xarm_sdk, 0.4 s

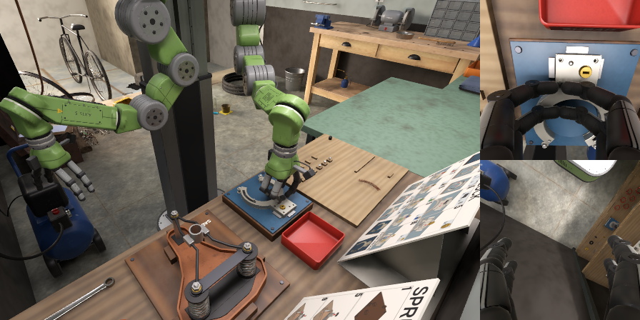R 68 -525 845, 0 0 -100, 87 50 0, 126, tips 18 -74 147, 18 74 147, -18 74 147, -18 -74 147. L 515 -93 843, 1 0 -100, -2 -100 0, 3, tips 19 9 129, 18 -10 130, -18 -6 129, -18 6 129. Base. Camera 838 -564 1365, -59 57 -58, 69 72 1
right.set_servo_cartesian([67.5, -524.6, 844.9, 179.9, -0.2, 120.0])
right.set_gripper_position(850)
right.move_thumb(18.4, -73.8, 146.7)
right.move_index(18.4, 73.7, 146.7)
right.move_middle(-18.4, 73.7, 146.7)
right.move_ring(-18.4, -73.7, 146.7)
left.set_servo_cartesian([515.0, -93.1, 842.9, 179.8, -0.8, -1.1])
left.set_gripper_position(17)
left.move_thumb(18.6, 8.7, 129.4)
left.move_index(18.4, -9.9, 129.8)
left.move_middle(-18.4, -6.1, 129.2)
left.move_ring(-18.4, 6.2, 129.1)
base.move(0.0, 0.0, 0.0)

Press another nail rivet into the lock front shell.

right.set_servo_cartesian([68.1, -525.0, 844.8, 180.1, -0.2, 120.0])
left.set_servo_cartesian([514.0, -91.5, 835.6, 180.2, 0.0, -1.1])
left.set_gripper_position(1)
left.move_thumb(18.6, 5.0, 128.6)
left.move_index(18.4, -2.1, 127.3)
left.move_middle(-18.4, -2.8, 127.2)
left.move_ring(-18.4, 2.9, 127.1)
base.move(0.1, 0.1, 0.0)
